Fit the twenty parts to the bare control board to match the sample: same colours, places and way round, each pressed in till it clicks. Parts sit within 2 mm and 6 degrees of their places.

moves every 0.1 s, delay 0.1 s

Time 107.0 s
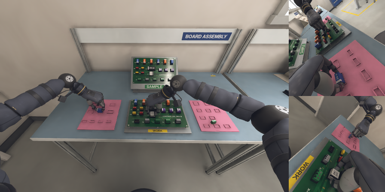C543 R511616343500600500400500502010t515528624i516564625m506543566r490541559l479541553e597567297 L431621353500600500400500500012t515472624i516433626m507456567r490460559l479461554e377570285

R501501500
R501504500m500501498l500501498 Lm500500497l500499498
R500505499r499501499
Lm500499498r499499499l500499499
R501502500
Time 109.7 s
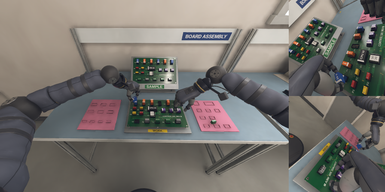C543 R554605339499600500401499490019t515523624i515570626m507543574r490540564l478540558e621563277 L490604361500600500445500417013t516472624i516433626m507455563r490458556l478459551e406569311

R565502493500495499500l500499501 L554501506500473500500
R564503494500495499500l500499501 L552503506500474500500
R558507494499495500500 L547505505501476500500e561498514
R549511495499496500500 L540508504501480501500
R534517496500497499500 L528512503500486501500
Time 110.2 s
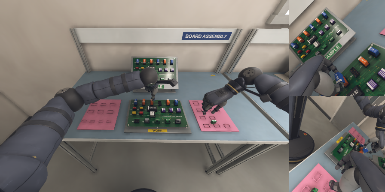C543 R587607335499600500402499481019t515523624i515570626m507543574r490540566l478539560e627562267 L517605365500600500488500401013t516472624i516433626m507455563r490458556l478459551e438569321

R520520498 L516514502500491500500
R509514499 L506509501
L501503500
hold
hold
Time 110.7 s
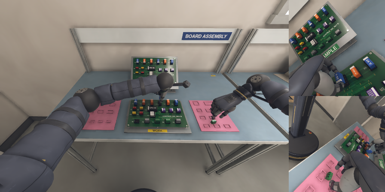C543 R595613334500600500402500479019t515523624i515570626m507543574r490540566l479539560e628564266 L523610365500600500499500400013t516472624i516433626m507455563r490458556l478459551e445570321

R500510500 L499506501
R500519500500501500500e499504501 L499512501500499500500
R499520500e499505501 L499513501
R499514501t500505500i500495500e499503501 L500509500
R500509500i500494500 L499508499
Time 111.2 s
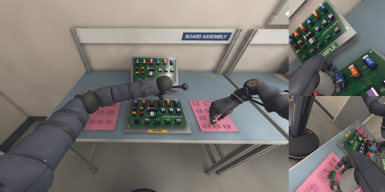C543 R595620335500600500402500480018t515523624i515570626m507543574r490540566l479539560e627566266 L523614366500600500500500400013t516472624i516433626m507455563r490458556l478459551e445573320

R500504500t500505500i500494500 L499507500
Rt500505500i501494500 L500506500
Rt500504500i501494500
Rt500501499i500497499 L500500500
Rt501506498i501493498m500500499r500500499l500500499 L500498500
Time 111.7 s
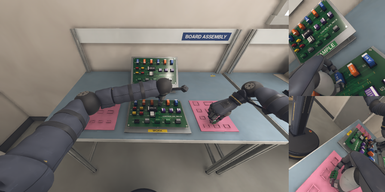C543 R595622335500600500402500480009t515529625i515563626m507543574r490540566l479539560e628566267 L523616366500600501500501400013t516472624i515434625m507455563r490458556l478459551e445574321

R500500500t501511497i501489496m500500497r500500497l501500497 L500498500
Rt501514496i502488496 L500498500
Rm500500497r500500497l501501497
Ri502488496m500500497r500500497l501500497
R500499500m500500497r500500497l500500498 Lt502490497i501510497r500499500
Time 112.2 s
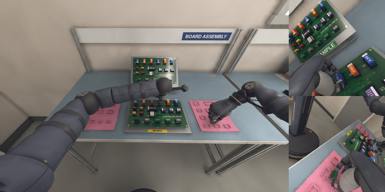C543 R595622335500600500402500480008t515530624i516562625m507544570r490540563l479540556e627566266 L523615366499600500500500400013t516473625i516434625m507455563r490458556l478459551e444573320

R500493500i502487496m500500497r500500497l500500498 L500499500t500497499i500503499r500499500
R499486500 Lt500501500i500499500r500501500
R494479499m500500497r500501497l500501498 Lt500502500i500498500r500501500
R487474499500501500500 L500496500t500503500i500496500
R475472499500502500500m500500497l500501498 L500490500t500504500i500496500
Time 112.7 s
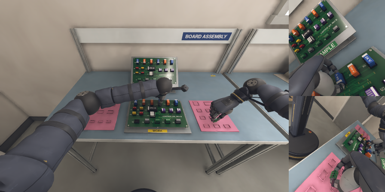C543 R594617335500600500402500480008t515530624i516562625m507544567r490540559l479540553e628565266 L523615366500600500500500400016t516475625i515432625m507455563r490458556l478459551e444573320

R464473499499502500500m500501498r500501499 L498483499i500496500m500501503r500501502l500501501
R454480499500502500500e496493509 L493480498500501500500t500507500i500494500m500501506r500501503l500502505
R448489500500503500500e494496511 L485480498500503500500i500495500r500501507
R446496499500503500500m500500499r499501499l500501499e492500513 L473484495500505500500t500504500m499500506r500501506
R445499499500503501500e490502515 L461489493500506500500m499500506l500499503
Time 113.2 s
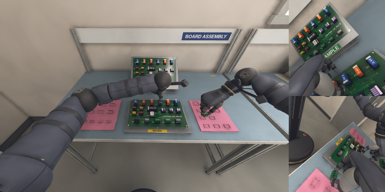C543 R571605334501600500401501485008t515530624i516562625m507545563r490541557l478541551e625561271 L519606365499600501497501400027t515483625i515424625m507456568r490459561l478461555e437569321

R445500499500503501500e488502518 L451492491499508500500r500500502l501499503e446496491
R445500499500503500500e485502520 L444492490499509500500r500500502e440495486
R445499499500503500500e483501522 L441491489500510500500r500500502e437496479
R445499499500503501500e481501522 L441492488500510500500l500501501e437496473
R446500499501504501500e478501523 L441493488499510500500m500500501
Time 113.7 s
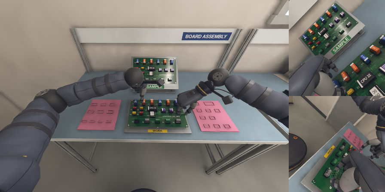C543 R542605333501600499400500490008t515530624i515562625m507545563r490542556l478542551e616562283 L491601359500600501481501402029t515484625i515423625m506456574r490460565l479460558e406567312

R446500498501504500500e475501524 L442493489499510500500
R446499498500503500500e472499525 L442494489499510500500l500500501
R446500499500503500500e469498525 L441494489499510500500
R446501499501503501500e467496524 L441494489500510500500
R447501499501503501500 L443495489500510500500
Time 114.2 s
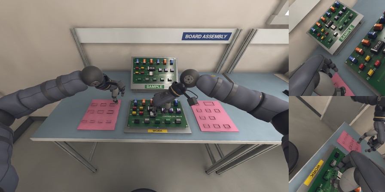C543 R512605333501600499400501496008t515530624i515562625m507545563r490542556l478542551e600561296 L459597353500600500463500407029t515484625i515423625m506456574r490460566l478461560e378562288

R453504499500503500500 L449496489499509500500
R460507499 L457497492499507500500
R472511499500502501500 L470498495500505500500
R483513500 L481499497500504500500
R493509500 L492499498
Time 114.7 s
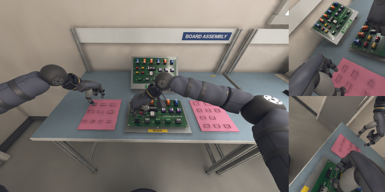C543 R491609332500600499400500501008t515530624i515562625m507545563r490542556l478542551e587563303 L436596348500600500451500413029t515484625i515423625m506456574r490460566l478461560e368558270

L498500499
R500500500501500500500
hold
hold
R500506500500501500500t502513497r500501500
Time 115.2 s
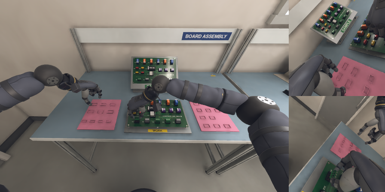C543 R489610332500600500400500501008t515530624i515562625m507545563r490542556l478542551e586563303 L435596348500600500450500414029t515484625i515423625m506456574r490460566l478461560e368557269

R499512501
R499513500500501500500
R500509500
R500508500
R500507500
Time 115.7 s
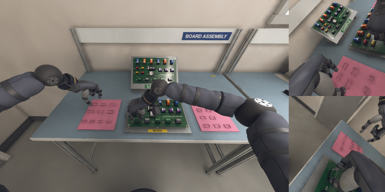C543 R489615332500600500400500502008t516530624i515562625m507545563r490543556l478542551e586566302 L435596348500600500450500414029t515484625i515423625m506456574r490460566l478461560e368558270

hold
hold
R500500500
R500498500
R500497500
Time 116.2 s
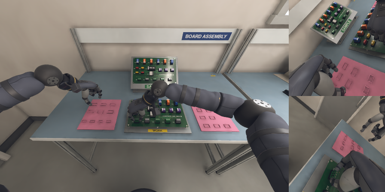C543 R489616332500600500400500502008t516530624i516562625m507545563r490543556l478542551e586566303 L435596348500600500450500414029t515484625i515423625m506456574r490460566l478461560e368558270

Re501496500
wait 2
R500499500t501510497i501490497
R500500500t500503499i500497499
R500499499t500499500i500501500
R500496500t500498500i500502500
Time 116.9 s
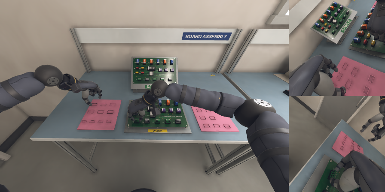C543 R489616332500600500400500502010t516529624i515562626m507545563r490543556l478542551e586566303 L435596348500600500450500414029t515484625i515423625m506456574r490460566l478461560e368558270

R501489500t500497500i500503500
R502483500t500501500i500500499
R507480500500501500500t500496500i500505500m500500502r500499501l500499501
R514480501500502500500t500489500i500512500r500500503l501497503
R526483503500503500500t500490500m500498507r500499504l500499504
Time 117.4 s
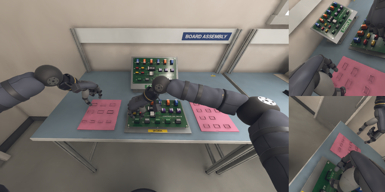C543 R491608333500600500400500503015t515525625i515567625m507545564r490542557l478541551e589562302 L435596348500600500450500414029t515484625i515423625m506456574r490460566l478461560e368558270

R539485505500505500500m499498508r500497504l500499503e531489486
R550486507499507500500m499499507r500497504l501499505
R556487507499507500500m500501504r500498504l501499504
R559487508500507500500m500501502r500500502l501500504
R559487508500508500500m500501502r500500502e536494471
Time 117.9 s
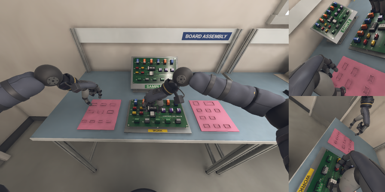C543 R512601335500600500401500513028t515517625i515576625m506543573r490539563l479539557e604558294 L435596348500600500450500414029t515484625i515423625m506456574r490460566l478461560e368558270

R559488508499508499500m500500501e532494471
R559489508500508499500r500501502e528495471
R559490508500508500500e525494472
R559490508500508500500
R559491508499508499500
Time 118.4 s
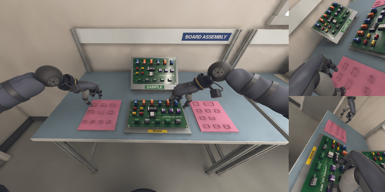C543 R544595340500600500404499528028t515517625i515576625m506543574r490540566l479539559e621556278 L435596348500600500450500414029t515484625i515423625m506456574r490460566l478461560e368558270

R559492508499508499500
R559494508500507500500
R558494508500507500500e511496481
R552495506500507500500
R544496505500506499500
